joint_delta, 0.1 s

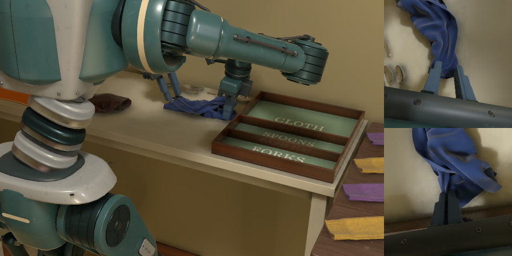R joints 60 48 -80 94 76 -72 -44, 465 -213 19, 1 17 -99, 100 -3 0, 3. L joints 72 15 -92 86 72 -63 -47, 469 -48 48, 10 -30 -95, -86 45 -24, 23. Torso joints 376. Base. Camera -886 -650 719, 82 33 -46, 38 -93 1

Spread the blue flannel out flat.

R500500500500500500500501 L500485491474503493470500 B500500500
